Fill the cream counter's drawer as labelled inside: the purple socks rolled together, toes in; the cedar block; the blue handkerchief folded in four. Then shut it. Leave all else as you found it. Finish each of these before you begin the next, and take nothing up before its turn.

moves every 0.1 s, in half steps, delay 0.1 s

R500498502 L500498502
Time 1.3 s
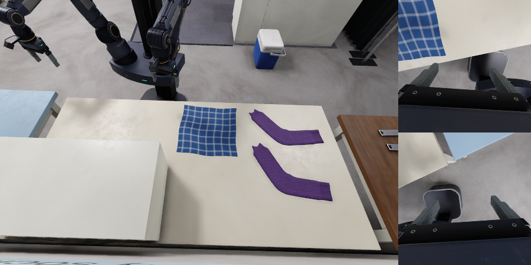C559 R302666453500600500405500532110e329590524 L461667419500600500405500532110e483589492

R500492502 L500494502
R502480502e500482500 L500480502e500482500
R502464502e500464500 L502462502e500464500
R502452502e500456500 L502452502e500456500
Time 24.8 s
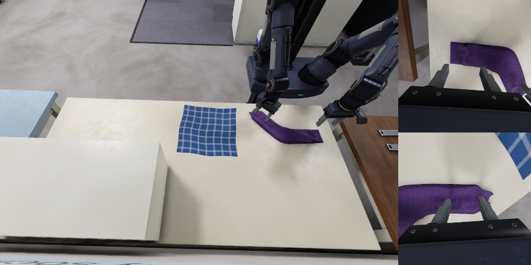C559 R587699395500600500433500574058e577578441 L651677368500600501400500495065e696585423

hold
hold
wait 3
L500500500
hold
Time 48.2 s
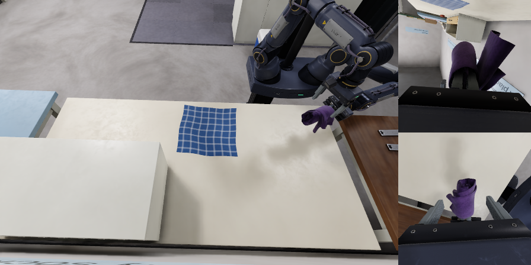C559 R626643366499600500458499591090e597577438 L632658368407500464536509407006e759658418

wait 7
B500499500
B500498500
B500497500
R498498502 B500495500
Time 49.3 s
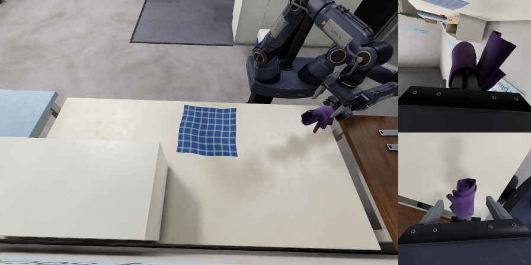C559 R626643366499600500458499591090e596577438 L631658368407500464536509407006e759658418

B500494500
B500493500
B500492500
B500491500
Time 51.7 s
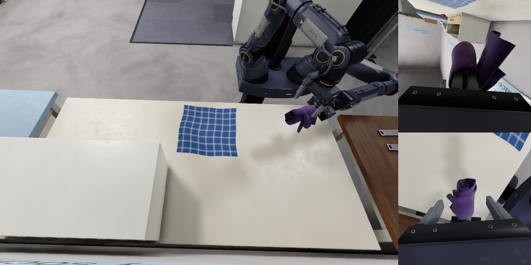C559 R608643366499600500458499591090e578577438 L613658369407500464536509407006e740659418

B500496500
B500495500
B500493500
B500492500
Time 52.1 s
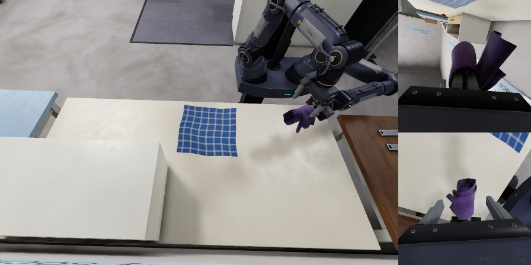C559 R606643366499600500458499591090e576577438 L611658369407500464536509407006e739659418

B500491500
B500491500
B500490500
B500490500
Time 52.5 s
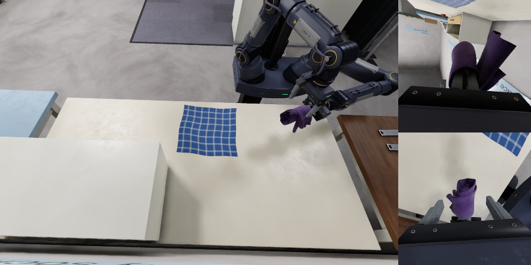C559 R602643366499600500458499591090e573577438 L607658369407500464536509407006e735659418

B500490500
B500490500
B500490500
B500490500
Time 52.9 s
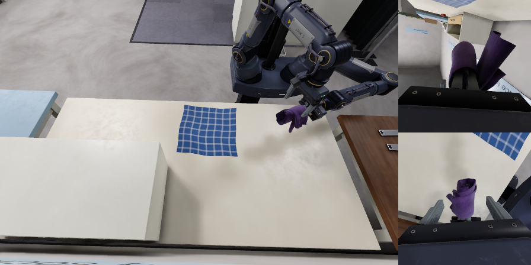C559 R597643366499600500458499591090e568577438 L603658369407500464536509407006e731659418

B500490499
B500491499
B500492500
B500493500
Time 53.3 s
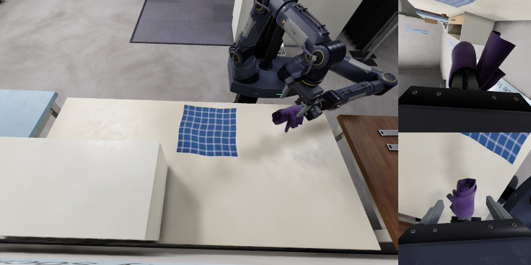C559 R593643366499600500458499591090e564577438 L598658369407500464536509407006e726659418

B500494500
B500496500
B500497500
hold
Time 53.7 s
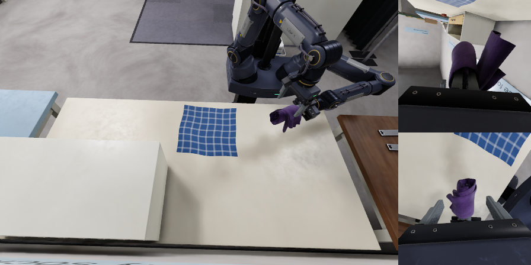C559 R591643366499600500458499591090e561577438 L596658369407500464536509407006e724659418

B500499500
B500499500
B500498500
B500496500
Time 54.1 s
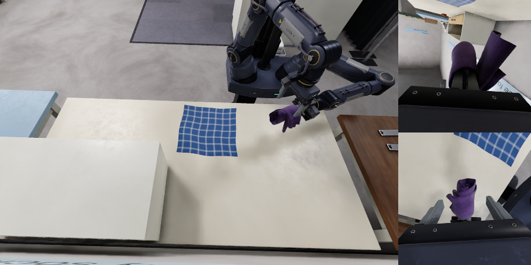C559 R590643366499600500458499591090e561577438 L596658369407500464536509407006e723659418

B500495500
B500494500
B500493500
B500492500
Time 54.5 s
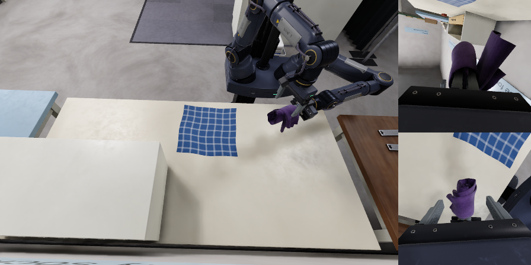C559 R588643366499600500458499591090e559577438 L593658369407500464536509407006e721659418

B500492500
B500491500
B500490500
B500489500
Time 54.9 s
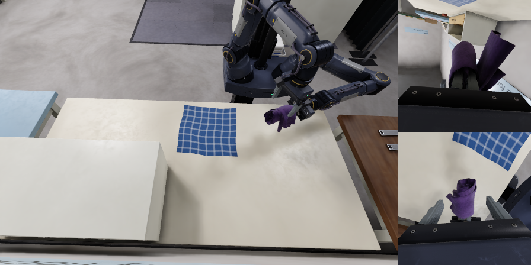C559 R584643366499600500458499591090e555577438 L590658369407500464536509407006e717659418

B500489500
B500490500
B500490500
B500490500
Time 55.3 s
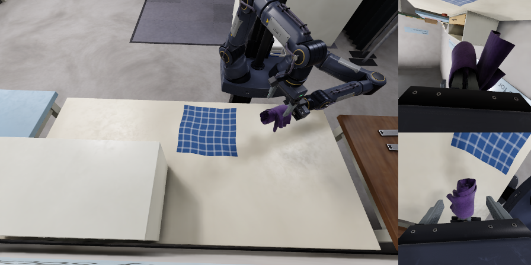C559 R579643366499600500458499591090e550577438 L585658369407500464536509407006e713659418

B500491500
B500491500
B500492500
B500494500
